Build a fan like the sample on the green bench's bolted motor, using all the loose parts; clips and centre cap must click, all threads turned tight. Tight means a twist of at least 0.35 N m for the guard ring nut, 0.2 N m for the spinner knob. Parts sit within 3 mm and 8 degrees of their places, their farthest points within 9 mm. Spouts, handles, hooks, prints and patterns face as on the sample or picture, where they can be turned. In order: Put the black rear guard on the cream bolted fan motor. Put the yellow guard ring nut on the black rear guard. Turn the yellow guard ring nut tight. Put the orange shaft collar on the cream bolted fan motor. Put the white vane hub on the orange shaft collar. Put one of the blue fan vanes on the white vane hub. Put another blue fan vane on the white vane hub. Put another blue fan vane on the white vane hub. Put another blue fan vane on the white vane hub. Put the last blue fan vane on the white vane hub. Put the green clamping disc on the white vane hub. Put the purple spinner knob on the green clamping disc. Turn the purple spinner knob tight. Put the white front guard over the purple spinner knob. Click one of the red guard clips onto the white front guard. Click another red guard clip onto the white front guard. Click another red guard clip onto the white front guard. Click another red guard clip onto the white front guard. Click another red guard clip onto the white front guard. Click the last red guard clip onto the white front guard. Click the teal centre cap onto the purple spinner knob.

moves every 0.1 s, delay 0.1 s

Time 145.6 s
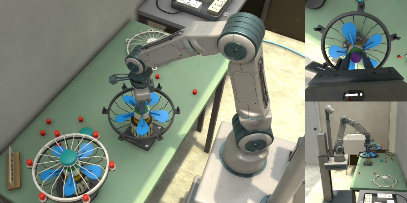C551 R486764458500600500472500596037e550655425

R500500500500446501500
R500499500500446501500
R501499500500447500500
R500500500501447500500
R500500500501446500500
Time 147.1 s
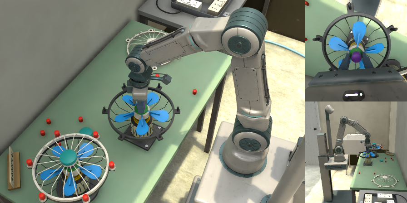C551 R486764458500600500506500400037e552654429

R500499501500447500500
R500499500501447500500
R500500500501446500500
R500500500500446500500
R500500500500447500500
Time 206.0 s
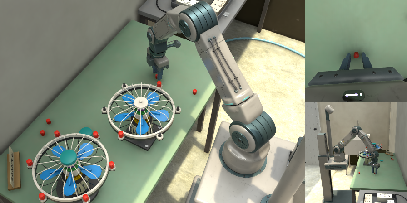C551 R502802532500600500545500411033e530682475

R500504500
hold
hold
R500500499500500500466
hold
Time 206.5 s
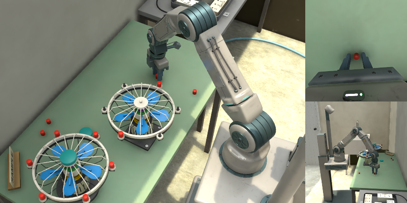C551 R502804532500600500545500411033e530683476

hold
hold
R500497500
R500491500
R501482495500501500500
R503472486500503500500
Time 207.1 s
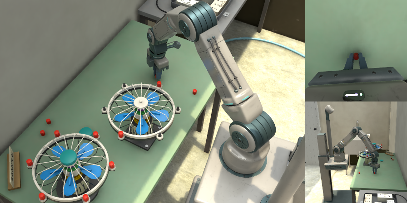C551 R502802532500600500545500411015e530682475

R506465475500504499500
R508461467500506499500
R509460463500507500500
R509459462500507500500
R509459463500507500500
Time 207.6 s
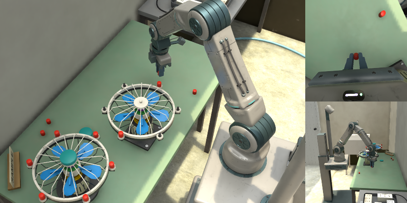C551 R504785519500600501538501407015e537668460

R508460463499507500500
R509460462499507499500
R510461460499507499500
R510464458500507500500
R510468456500508500500
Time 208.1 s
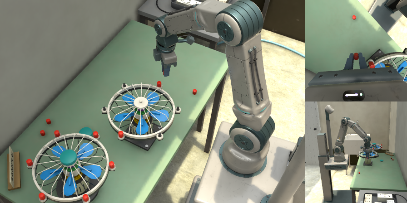C551 R509763499500600501526501403015e553656439

R511473453499509500500
R511480450499509500500
R512489447499510500500
R512496446499510499500
R511507453499508499500
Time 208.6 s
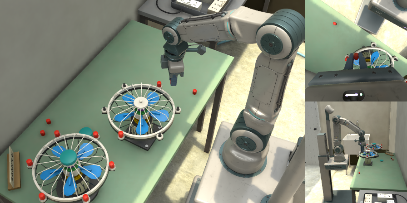C551 R514751476499600501511501401015e576652423

R508520467500506500500
R504525481500504500500
R501521492
R500513498
hold
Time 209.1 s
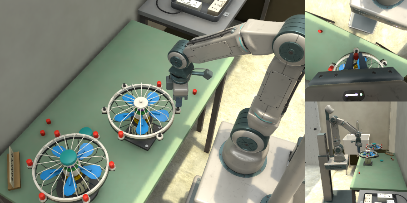C551 R518759458500600501499501400015e581652419

hold
hold
hold
R500503501
R500506500
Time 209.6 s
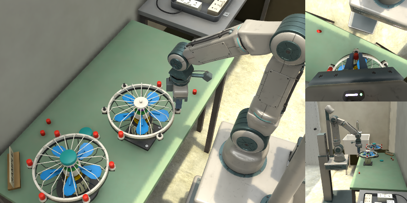C551 R519761458500600501500501400015e581652419

R500509500
R500510500
R500511500
R500511500
R500511500
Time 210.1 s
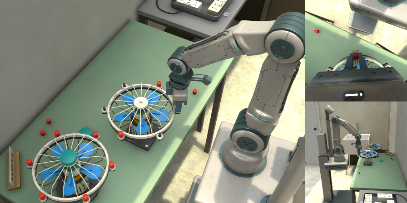C551 R519765458500600501500501400015e577652421

R500513500
R500514500
R500513500
R500510500
R500506500
R500502500
R500499500
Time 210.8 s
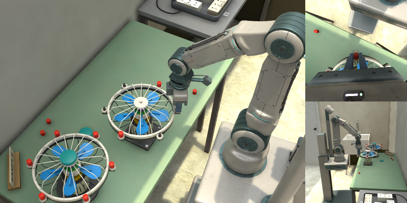C551 R519766458500600501500501400015e577652421

hold
R500498500
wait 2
R500499500500500500510
R500500501
R500501501
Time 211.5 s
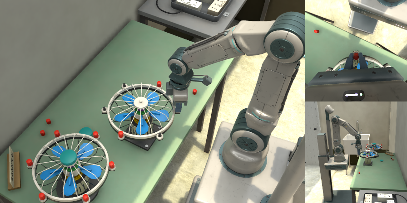C551 R519766458500600501500501400026e577652421

hold
hold
hold
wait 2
R500494499
R500487500
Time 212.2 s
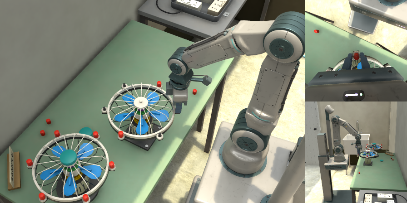C551 R519766458500600501500501400025e577652421

R502476506500502500500
R506472514500506500508
R512485528500512500500
R517505539500516500500
R517523543500517500500
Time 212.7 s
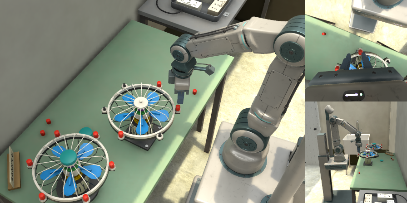C551 R521756464500600501491501400033e582652419

R517532541500517500500
R517536539500517500500
R516537540500516500500
R516537540500516500500
R516537539501516500500
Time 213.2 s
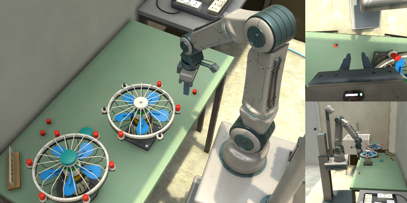C551 R530772485500600500461500408033e566653432

R516537539501516500500
R516536538501516500500
R515534535501514500500
R512531528501512500500
R507524516500507500500
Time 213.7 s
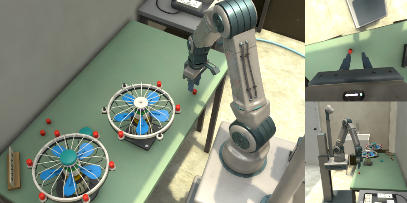C551 R539791505500600500437500423033e550661454

R502516506
R500508501
R500502500
hold
hold
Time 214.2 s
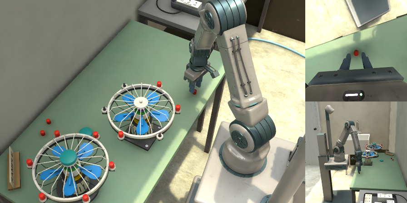C551 R541799510500600500432500427033e547666462

R500503499
R500506500
R500509500
R500510500
R500509500
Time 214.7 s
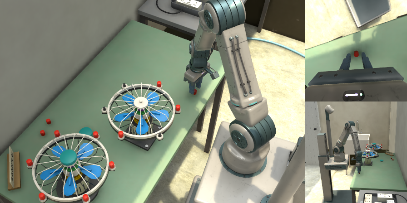C551 R541801510500600500432500427033e546667464

R500507500
R500504500
R500502500
hold
R500500500500500500467
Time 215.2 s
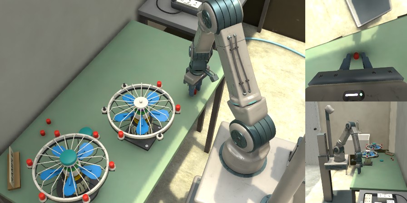C551 R541804510500600500432500427033e545668466

hold
hold
hold
R500499500
R500494499
R499487498
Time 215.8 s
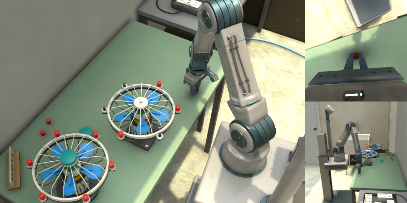C551 R541804510500600500432500427016e546668466

R496477490500501500500
R491469481500503500500
R487464472500503500500
R484461467500504499500
R483460465500504499500
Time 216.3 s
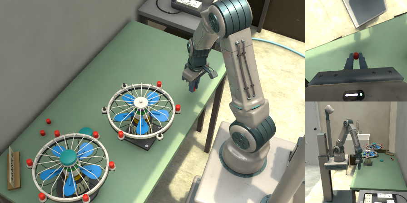C551 R537791503500600501430500429016e549660452

R483460464499504500500
R483461464499504500500
R483461464499504500500
R483461464500504500500
R483461464500504500500
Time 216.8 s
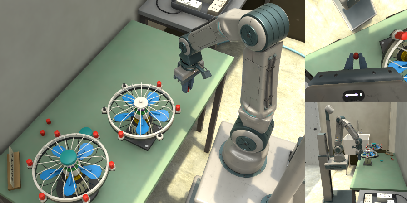C551 R528770484500600501425501434016e567652430

R481464462499504500500
R479469459499504500500
R478477455499505500500
R477485452499505500500
R476492450499505501500
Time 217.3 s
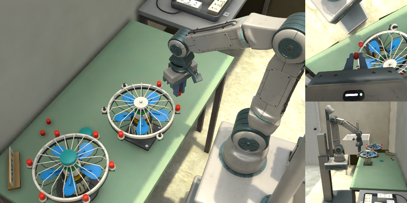C551 R518752463500600501420501440016e583652421

R475498449500506501500
R475502449499506500500
R476505451499505500500
R481515462499504500500
R488524475
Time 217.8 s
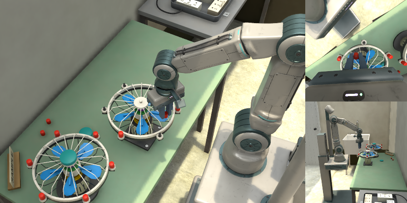C551 R505751437500600501415501448016e582652419

R494524488
R498517496499501501500
R500509499
R500503501500500500500
hold
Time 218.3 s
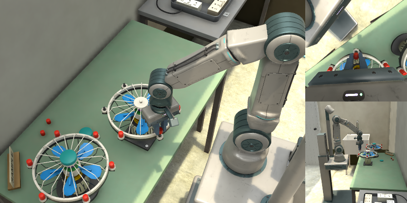C551 R502760430500600500413500450016e574652420

hold
R500503500
R500506500
R500509500
R500510500
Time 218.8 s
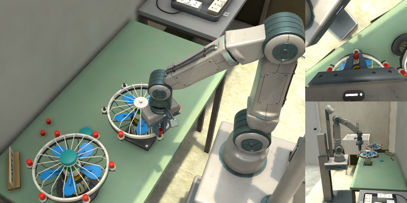C551 R502762430500600500413500450016e573652421

R500511500
R500511500
R500511500
R500513500
R500514500
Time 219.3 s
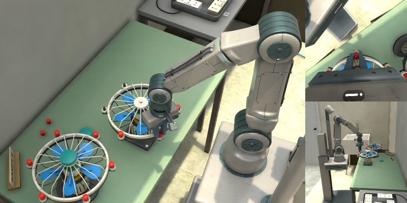C551 R502766430500600500413500450016e570652421

hold
R500509500
R500506500
R500502500
R500498500
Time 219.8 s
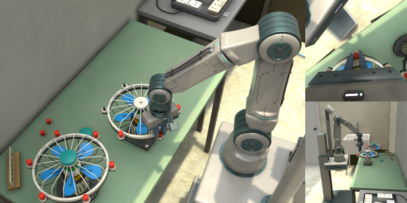C551 R502766430500600500413500450016e570652421

hold
R500497500
hold
hold
R500499500500500500510
R500500500
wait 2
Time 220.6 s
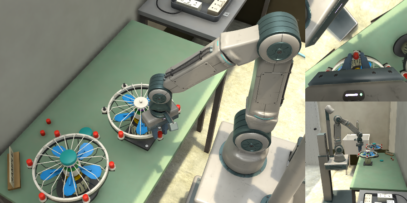C551 R502766430500600500413500450026e570652421

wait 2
R500496500
R500490500
R500481500
R500474500500500500508
R500469500
